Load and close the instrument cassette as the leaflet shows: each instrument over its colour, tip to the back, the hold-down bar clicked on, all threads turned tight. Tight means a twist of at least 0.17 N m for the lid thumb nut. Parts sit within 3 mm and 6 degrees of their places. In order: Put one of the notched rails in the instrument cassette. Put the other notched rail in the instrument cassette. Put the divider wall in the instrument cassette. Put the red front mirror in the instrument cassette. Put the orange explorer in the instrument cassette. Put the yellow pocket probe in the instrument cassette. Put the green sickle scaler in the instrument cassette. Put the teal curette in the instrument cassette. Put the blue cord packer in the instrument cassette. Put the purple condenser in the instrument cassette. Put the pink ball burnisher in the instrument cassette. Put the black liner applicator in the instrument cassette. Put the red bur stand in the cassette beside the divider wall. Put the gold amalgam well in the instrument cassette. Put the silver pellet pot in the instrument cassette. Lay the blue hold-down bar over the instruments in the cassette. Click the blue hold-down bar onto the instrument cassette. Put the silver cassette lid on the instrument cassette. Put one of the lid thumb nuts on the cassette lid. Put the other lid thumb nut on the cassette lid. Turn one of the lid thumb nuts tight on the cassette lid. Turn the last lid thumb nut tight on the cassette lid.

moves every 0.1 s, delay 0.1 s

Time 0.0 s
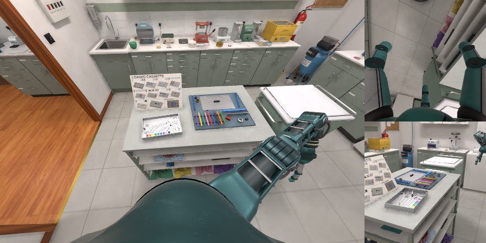C550 R625648307500600500504500600148t500416653i573542653m427542653e570586289

hold
R501500509501502497500t500506500i495497500m505497500
R502501523504504492500t500512500i490494500m510494500
R501501539507507486500t500511500i490494500m510494500
R500501553510510482500t500509500i491495500m509495500
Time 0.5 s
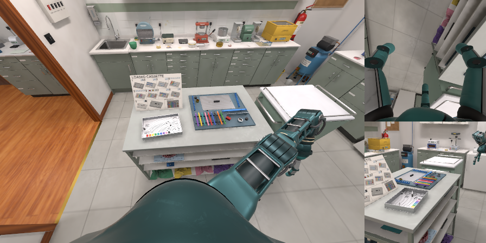C550 R626648314508600504508496600134t500424653i565538653m435538653e569586291

R497499560512512481500t500506500i491495500m509495500
R494496562514514481500t500505500i491495500m509495500
R490494561516515482500t500505500i491495500m509495500
R485493559517516484500t500507500i491495500m509495500
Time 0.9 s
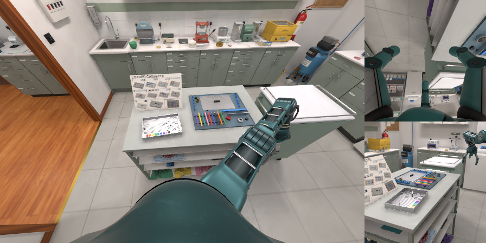C551 R626647340538591517523473594113t500433653i555532653m445532653e561589300

R480492557518517486500t500508500i491495500m510495500
R475490556520517488500t500508500i490494500m510494500
R469489553521518490500t500508500i490494500m510494500
R464490549521519493500t500508500i490494500m510494500
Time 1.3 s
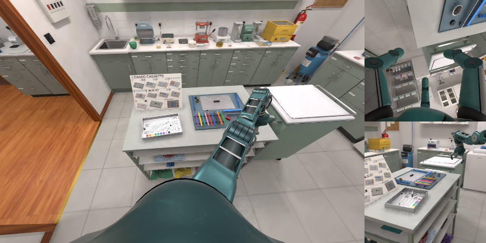C550 R617643366561574527536443574090t500442653i544525653m456525653e550592309

R459491545521520496500t500508500i490494500m510494500
R455492541522521498500t500508500i489494500m511494500
R450494536521521501500t500511500i489494500m511494500
R447497532520520503500t500512500i489493500m511493500
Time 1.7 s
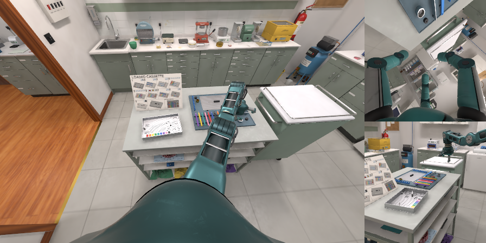C550 R598639385574562527550423538065t500452653i532519653m468518653e537594316

R445499527519520505500t500513500i493496500m507496500
R443501523518520507500t500513499i494497499m506497499
R441502519517519509500t500513499i496498499
R440504515515518511500t500503499i494497498m506497498
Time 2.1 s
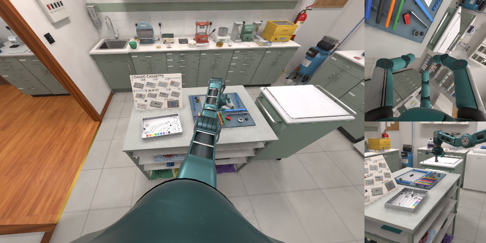C550 R570639398576562520564423494038t500470652i522513652m478513652e521597321

R440505511513517513500t500508497i486492494m514492494
R440506509512516513500t500503500i500500501m500500501
R440507507511515514500t500506499i496498499m504498499
R439507505509515515500t500512496i489494494m511494494
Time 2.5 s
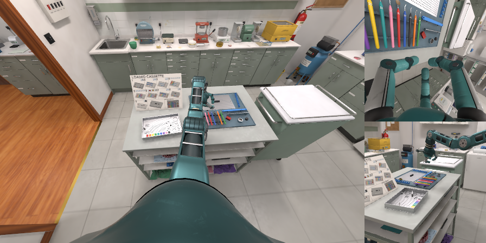C550 R543641402567573515572441464025t500476651i517510651m483510651e510599322

R440506503507514515500t500498501i503502501m497502501
R440506501506514515500t500497502i507504503m493504503
R440506499505513516500
R439505498504512516500
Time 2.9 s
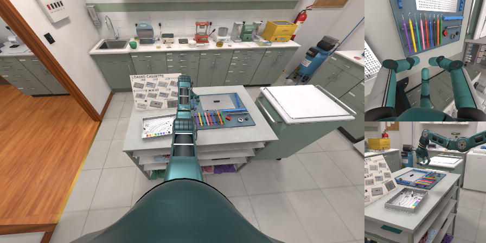C550 R520644403554584510573459446026t500477652i517510651m483510651e502600322

R440504496503512516500
R440504495502512517500
R440503493501511517500
R440502491500510517500
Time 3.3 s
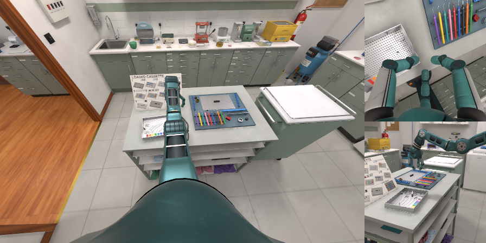C550 R492646401533594506570480431031t500476652i520512652m480512652e494602321

R440500490499510517500
R441499489499510517500
R448498489498508515500
R460498491498506512500
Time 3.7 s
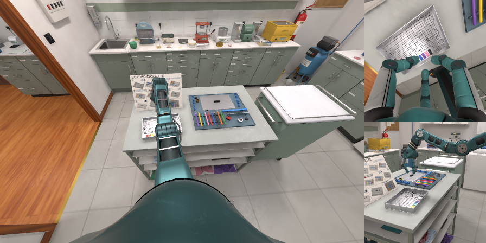C550 R466646396509600502562496421031t500476652i520512652m480512652e486604319

R475499494499504507500
R490500497
R499500500500500501500
hold
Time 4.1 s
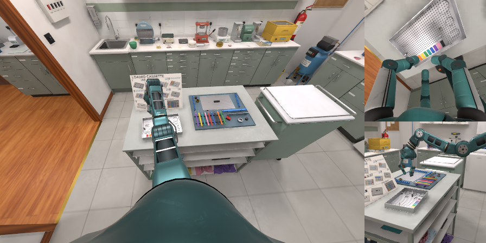C550 R456646394501600500558500419031t500476652i520512652m480512652e482604318

hold
B500500498
B500500493
B500500485
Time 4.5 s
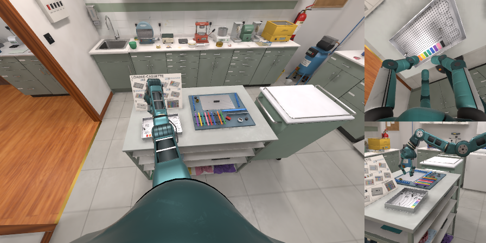C550 R456646395500600500558500419031t500476652i520512652m480512652e482604318

B500500477
B500500470
B500500464
R501500500 B500500457
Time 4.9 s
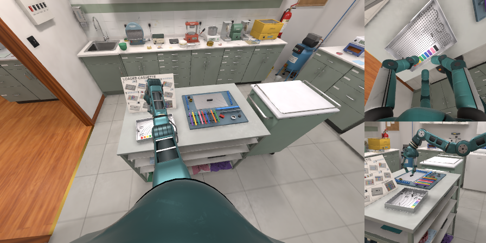C550 R456646395500600500558500419031t500476652i520512652m480512652e481604318

R501500500 B500500451
B500500446
R501500500 B500500441
B500500435
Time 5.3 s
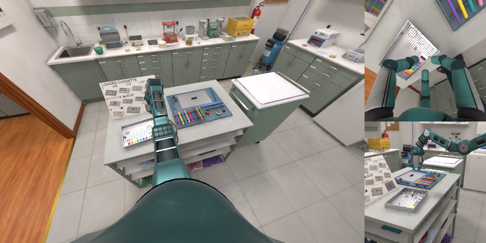C550 R457646395500600500558500419031t500476652i520512652m480512652e480604318

R501499500 B500500430
R501499500500501500500 B500500427
B500500424
B500500421
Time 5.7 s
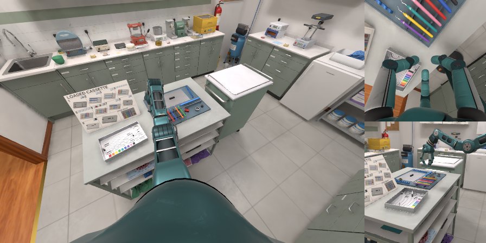C550 R457646395500600500558500418031t500476652i520512652m480512652e480604318

B500500419
R501500500 B500500417
B500500416
B500500416
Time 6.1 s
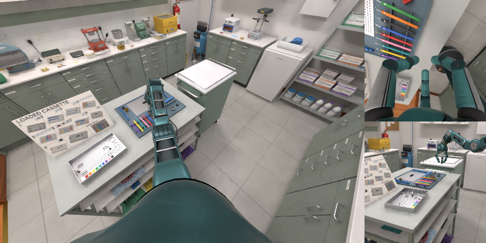C550 R457646395500600500558500418031t500476652i520512652m480512652e480604317

B500500417
B500500418
B500500420
B500500423
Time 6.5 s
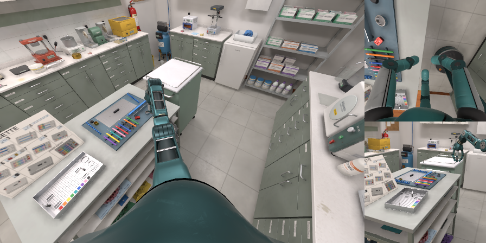C550 R457646395500600500558500418031t500476652i520512652m480512652e480604318

B500500426
B500500429
R499500499 B500500433
B500500438
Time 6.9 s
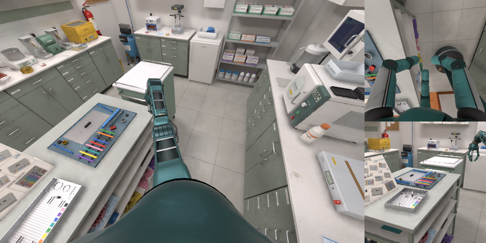C550 R457646395500600500558500418031t500476652i520512652m480512652e482604318

B500500443
B500500449
B500500456
R499500500 B500500462
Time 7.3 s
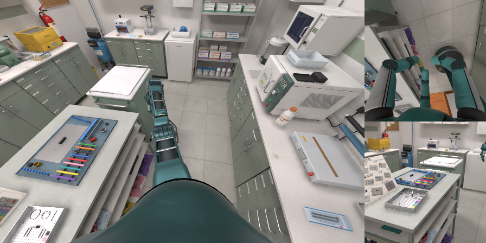C550 R457646395500600500558500418031t500476652i520512652m480512652e481604318

B500500468
B500500475
R499499500500499500500 B500500483
R498500499 B500500490
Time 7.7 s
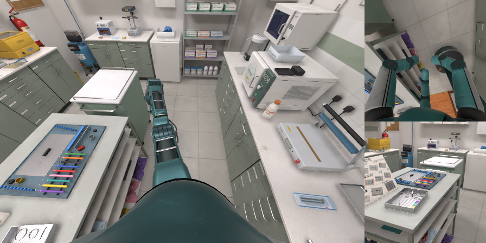C550 R456646395500600500558500418031t500476652i520512652m480512652e482604318

hold
R499500500 B502500504
B506500513
B510500521
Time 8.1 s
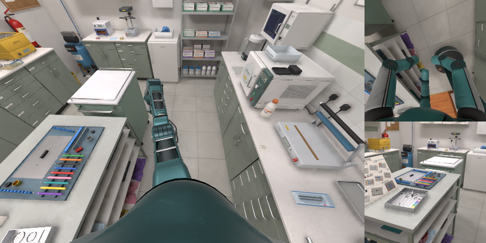C550 R456646395500600500558500419031t500476652i520512652m480512652e483604318

B513500528
R499501501 B517500534
B520501541
B523501548
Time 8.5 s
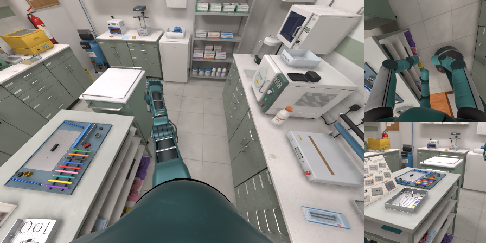C550 R456646395500600500558500419031t500476652i520512652m480512652e483604317

R499501500 B526501553
B529502558
R499501501 B532502564
B534502567
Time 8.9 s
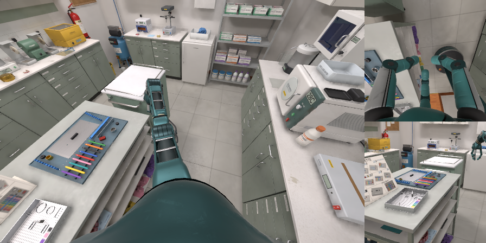C550 R456646395500600500558500419031t500476652i520512652m480512652e484604317

B535502571
R499500500 B537503576
B539503579
B540503580
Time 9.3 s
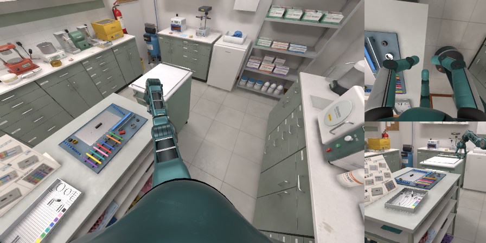C550 R455646394500600500558500419031t500476652i520512652m480512652e484604317

B541503581
R499500500 B541503582
B541503583
B541504583
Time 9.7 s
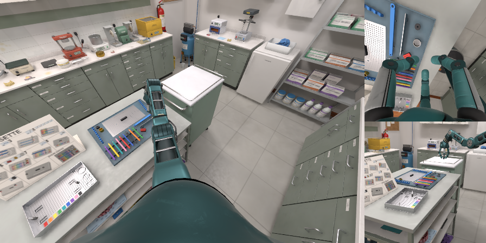C551 R455646394500600500558500419031t500476652i520512652m480512652e481604318

B540504581
B539503577
B538503574
B537503574
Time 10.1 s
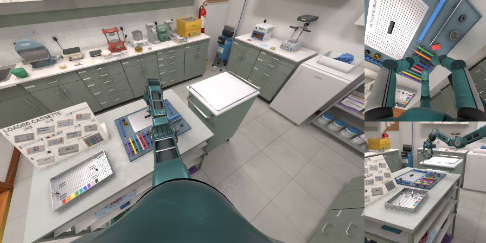C551 R455646394500600500558500419031t500476652i520512652m480512652e484604316

B535503570
B533503565
R500500500 B530502560
B527502554
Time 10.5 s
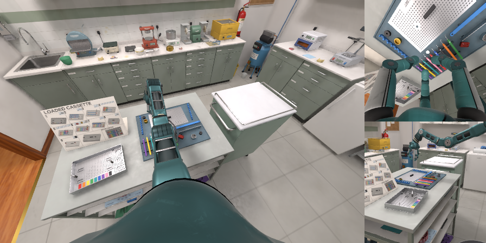C551 R455646394500600500558500419031t500476652i520512652m480512652e484604316

R501499499 B524502549
B522502543
R501499499 B519502536
B515501529
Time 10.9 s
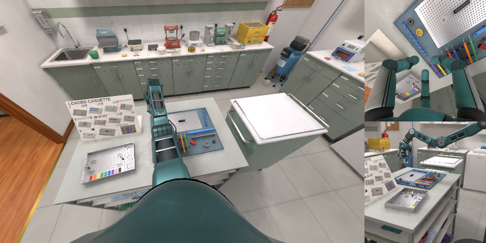C550 R456646394500600500558500419031t500476652i520512652m480512652e483604317

B511501523
R501499499 B508501517
R502499499 B504501511
hold
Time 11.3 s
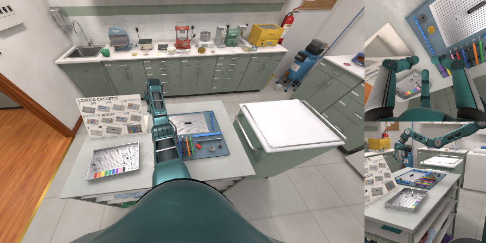C551 R456646394500600500558500419031t500476652i520512652m480512652e482604318

R501499499
hold
hold
hold
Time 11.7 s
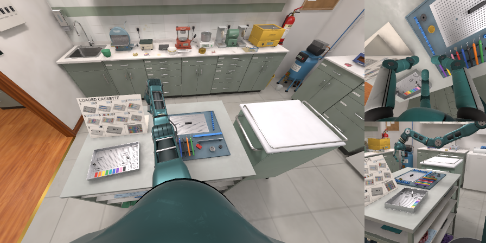C550 R456646395500600500558500419031t500476652i520512652m480512652e482604318

hold
hold
hold
R504489501 B500500500
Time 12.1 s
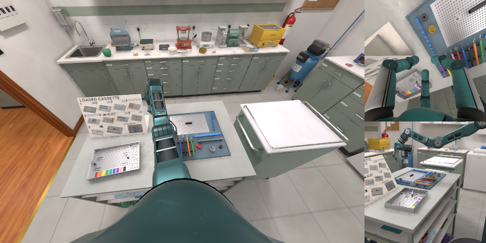C550 R456646395500600500558500419031t500476652i520512652m480512652e482604318

R507479503500501500500
R509475504500502500500
R508477503
R505486502500501500500
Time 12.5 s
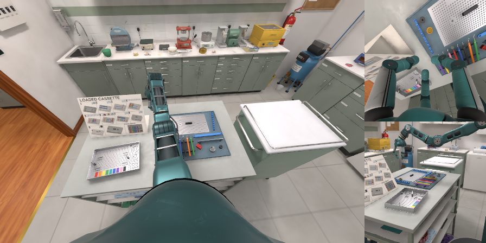C550 R459638396500600500557500418031t500476652i520512652m480512652e483601320

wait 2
R500500500
hold
R500503500
R500508500e500508500
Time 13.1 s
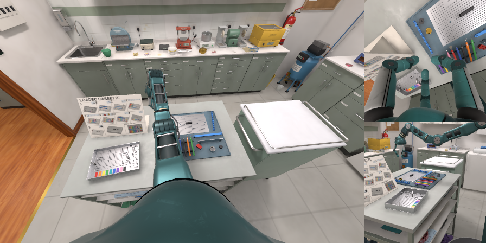C550 R460635396500600500556500417031t500476652i520512652m480512652e484600321

R500514499e500515500
R500519500e500519500
R500523501e500521499
R500525500e500522499
